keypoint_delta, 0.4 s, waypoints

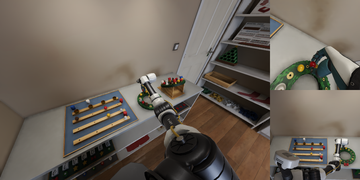R 97 571 722, 0 100 0, -24 0 97, 19, tips 15 28 124, 24 62 126, 6 61 125, -10 43 56, -22 42 51. Base. Camera 1473, 1 63 78, 100 -2 0

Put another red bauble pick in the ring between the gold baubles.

R500504500496501514504501486t502512497i499493497m501496498r500501499l500500500 B500500500
